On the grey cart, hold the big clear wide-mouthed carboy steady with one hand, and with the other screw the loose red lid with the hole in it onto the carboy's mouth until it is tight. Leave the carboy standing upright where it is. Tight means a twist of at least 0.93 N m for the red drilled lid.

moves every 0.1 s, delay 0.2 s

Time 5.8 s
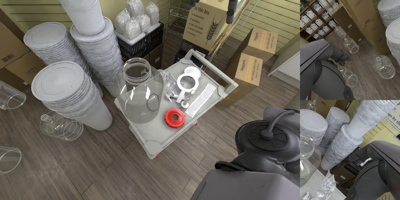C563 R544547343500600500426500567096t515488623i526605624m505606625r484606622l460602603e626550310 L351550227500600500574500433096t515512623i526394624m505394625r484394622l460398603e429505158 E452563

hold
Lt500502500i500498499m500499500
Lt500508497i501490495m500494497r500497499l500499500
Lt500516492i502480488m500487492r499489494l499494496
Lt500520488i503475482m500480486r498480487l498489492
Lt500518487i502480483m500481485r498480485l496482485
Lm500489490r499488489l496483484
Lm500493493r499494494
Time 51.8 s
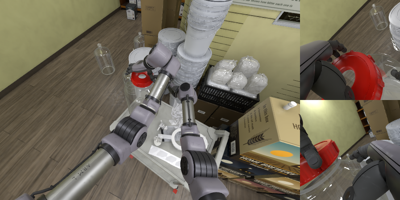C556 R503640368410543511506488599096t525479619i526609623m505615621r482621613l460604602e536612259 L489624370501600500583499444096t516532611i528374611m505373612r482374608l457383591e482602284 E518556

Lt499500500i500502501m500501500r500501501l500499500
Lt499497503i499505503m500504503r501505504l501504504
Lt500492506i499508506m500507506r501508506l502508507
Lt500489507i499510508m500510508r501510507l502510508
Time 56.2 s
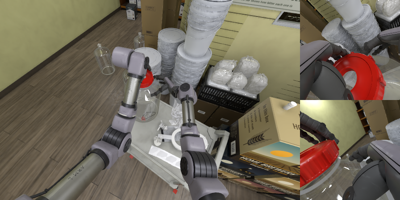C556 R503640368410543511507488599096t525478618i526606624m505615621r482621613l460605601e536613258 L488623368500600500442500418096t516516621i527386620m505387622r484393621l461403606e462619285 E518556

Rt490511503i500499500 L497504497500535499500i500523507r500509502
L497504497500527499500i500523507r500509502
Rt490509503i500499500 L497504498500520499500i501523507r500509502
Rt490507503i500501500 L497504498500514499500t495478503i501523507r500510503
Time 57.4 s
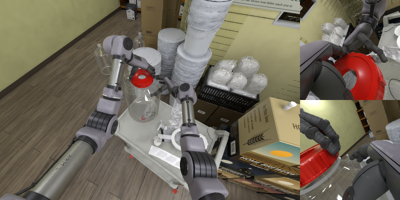C556 R503640368410543511507488599096t526478618i526608622m505615621r482621613l460605601e536613258 L487623368499600499402499478096t516517621i527386620m505387622r484393622l461402606e454608294 E518556

Rt490505502r500500501 L498505498500507498500i501524507r500512503
Rt490508503i500498501r500499500 L497505498500506498500i501525507r500512503
Rt490509504m500495502 L497505497500506498500i501525507r500512503
Rr500498501 L497505498500509499500t493481503i501525507r500512503
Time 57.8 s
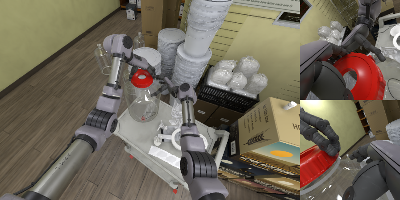C556 R503640368410543511507488599096t525478618i526609623m505615621r482621613l460605601e536613258 L487623368499600499401499485096t516517621i527386620m505387622r484393622l461402605e454606295 E518556

Rt490509503r500501500 L497505498500512499500i501525507r500513503
R499510496t490511503i500499500r500501500 L497505499500514498500i501525507m500511502r500513503
Rr500499501 L497505498500514498500i501525507r500513503
L497505498500515498500i501525507r500512503
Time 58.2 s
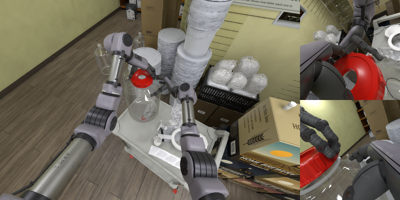C556 R503640368410543511507488599096t526478618i526607623m505616621r482622612l460605601e536613259 L487623368499600499400499495096t516517621i527386620m505387622r484393622l461402605e454603296 E518556

L497505498500515498500i501525507r500513503
Rt490508503i500501500r500498501 L496505498500515498500i501525507r500513503
Rt490507503m500495502 L496505498500515498500i502525507r500513503
Rt490506502i500502499 L496505498499515498500i502525507r500513503
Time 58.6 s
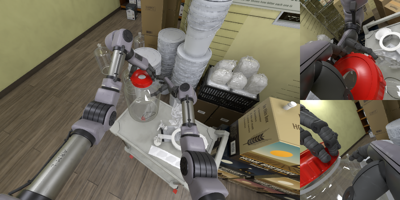C556 R503640368410543511507488599096t526479618i526606623m505616621r482622612l460605601e536613258 L487623368499600500401499512096t516517621i527386620m505387622r484393622l461402605e454596299 E518556

Rt490505502 L496505499499514499500i502525507r500513502
L496505499499512499500i502525507r500513502
Ri500501500 L496505498500510498500i502525507r500513503
R498511495t490504502 L496505498500508498500i502525507r500513503
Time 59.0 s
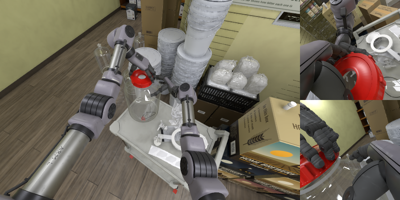C556 R503640368410543511507488599096t526478618i526608623m505616621r482622612l460605601e536613259 L487623369499600500404499529096t516517621i527386620m505387622r484393622l461402605e456586301 E518556

Rm500496501 Li502525507r500513503
Rt490506502i500499500m500495501 Li502525507r500513503
Rt489509503i500498501m500494502 Li502525507r499513503
Rt489510503i500497501 L499501498500500500500i502526507r499513503
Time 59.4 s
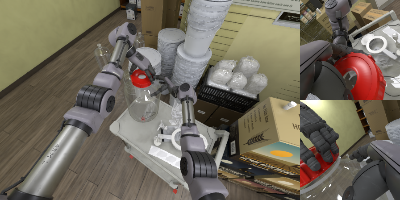C556 R503641368410543511507488599096t526478619i526609623m505616621r482622612l460605601e536613258 L487623369499600500406499535096t516517621i527386620m505387622r484393622l461402605e456581302 E518556

Li502526507r499513503
Li502525507r499513502
Lt495480503i502525506m500510501r499513502
Li502525506r499513502
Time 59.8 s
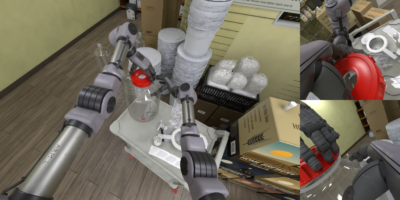C556 R503640368410543511507488599096t526480619i526606624m505617621r482622612l460605601e536613259 L487623369498600500406498534096t514517621i527387621m505387622r484393622l461401605e456582302 E518556

L499501499500500500500i502525506r499512503
Li502524507r499512503
Lt496480503i502524507r499513503
Li502524507r499513503
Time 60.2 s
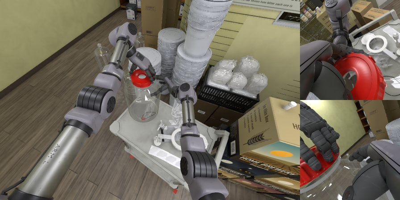C556 R503641368410543511507488599096t526480619i526606624m505617620r482622612l460605601e536613259 L487623369497600500406497533096t514517621i527388621m505387622r484393622l461401605e457582302 E518556

Rt489508503 Lt497488502i501516505m500507501r499509502
Rt489506502i500501499 Lt499497501i500504502m500502501r500502501l500499500
Rt489505502i500502499m500494502 Lt500501500i500501500m500499500r500499500
Rt489504502 Lt500501500i500501500
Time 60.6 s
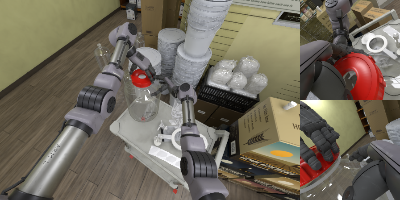C556 R503641368410543511507488599096t526480619i526606624m505617621r482622612l460605601e536613259 L487623369497600500406498533096t514517621i527386620m505386622r484392622l461401605e457582302 E518556

Ri500502500r500498501 Lt499500500i500501500m500499499r500499499
Rt489504501 Lt499499499i500500499m500499498l500499499
Rt489506502i500499500 Lt499501498i500497498m500496497r500497497l499497498
Rt489509503i500497501m500493502r500497501 Lt500507496i501494495m500493494r499491494l498493496
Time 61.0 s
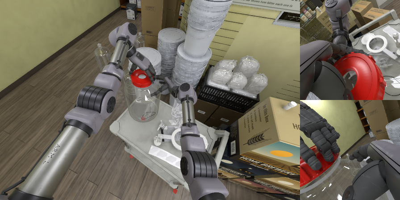C556 R503640368410543511507488599096t526479619i526608623m505617621r482622612l460605601e536613259 L487623369498600500406498534096t515521619i527385619m505385622r484391621l461400604e456582302 E518556

Lt500511495i501491493m500490491r499488491l497488492
Rr500498501 Lt501510493i501491493m500490492r499487490l497486489
Li501495496m500495496r499491493
Lt501502496
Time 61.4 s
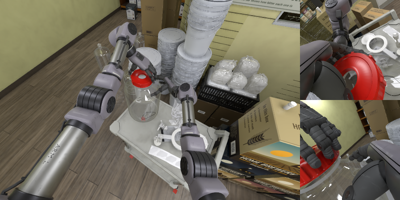C556 R503640368410543511507488599096t526479619i526606624m505617620r482622612l460605601e536613259 L487623369498600500406498534096t514528616i528378613m505377614r483381614l459390598e456582302 E518556

L499501498499499499500l499496496
L498503498499492498500l499496496
L498505498500481498500
L500506496500468499500
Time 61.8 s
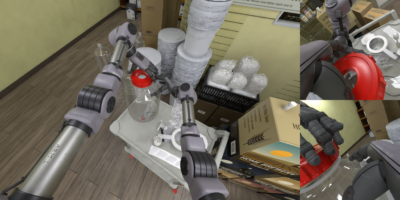C556 R503640368410543511506488599096t526479619i526606624m505617620r482622612l460605601e536613259 L487623369499600500405499532096t515533610i528374611m505373611r482374609l457382591e455586301 E518556

L502503497499459500500
L503502498499454500500
L503501499500454500500
L502502498500460500500
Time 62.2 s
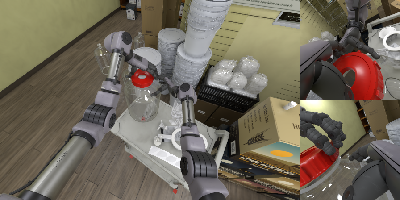C556 R503640368410543511506488599096t526479619i526606624m505617620r482622612l460605601e536613259 L487624369500600499401500486096t515533610i528374611m505373611r482374609l456380588e454608294 E518556

L502502498500470500500
L501501499500483500500
hold
L500501499t501499501
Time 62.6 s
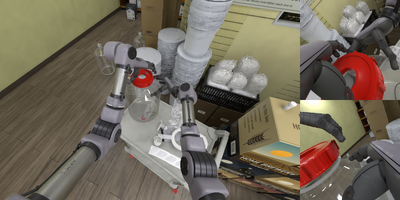C556 R503640368410543511506488599096t526479619i526606624m505617620r482622612l460605601e536613259 L488624368500600499420500439096t515533610i528374611m505373611r482374608l456380588e458617287 E518556

hold
hold
hold
L500502498
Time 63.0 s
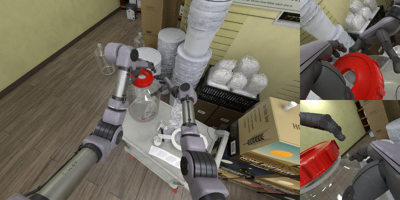C556 R503640368410543511506488599096t526479619i526606624m505617620r482622612l460605601e536613259 L488624369500600500422500438096t515533610i528374611m505373611r482374609l456380588e458617287 E518556

hold
Lt501498501
hold
Lt502498501
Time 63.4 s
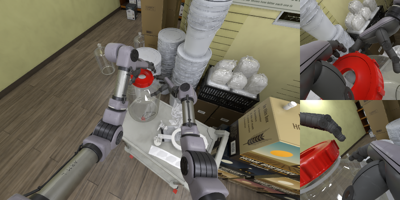C556 R503641368410543511506488599096t526479619i526606624m505617620r482622612l460605601e536613259 L488624368500600499422500438096t515533610i528374611m505373611r482374608l456380588e458617287 E518556

Li500501501r500501501l500501501
Lt501500500i499504503m500504503r500505503l501504504
Li499508506m500507506r501508506l502507507
Li499510508m500510508r501510507l502509508
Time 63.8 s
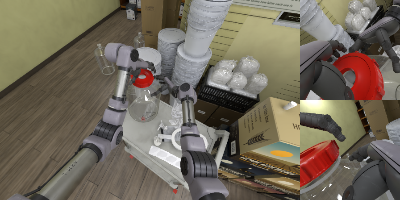C556 R503641368410543511506488599096t526479619i526606624m505617620r482622612l460605601e536613259 L488624368500600499422500438096t515532610i528375611m505373611r482374609l456381589e458617287 E518556

Li499511507m500511507r501510507l502510508
Li499511507m500511507r501511507l502510507
Lt500499501i500505503m500501500r501505503l501504503
Lt500490507i500505501m500502499
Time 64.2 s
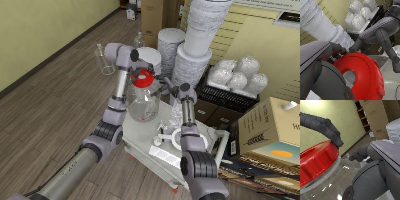C556 R503640368410543511506488599096t526479619i526606624m505616620r482622612l460605601e536613259 L488624368500600500422500438096t515533610i527386619m505383619r483386617l459392599e458617287 E518556

Lm500501498
L499503498t500495503i500501500m500501500
Lt499497501m500503501
Li500501501
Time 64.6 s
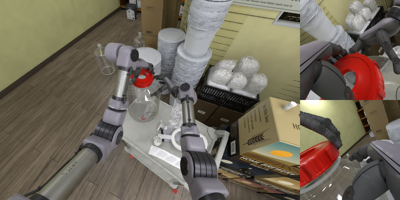C556 R503641368410543511506488599096t526479619i526606624m505616620r482622612l460605601e536613259 L488624368500600499422500438096t515530612i527388620m505382619r484390620l460395601e458617287 E518556

hold
hold
hold
hold
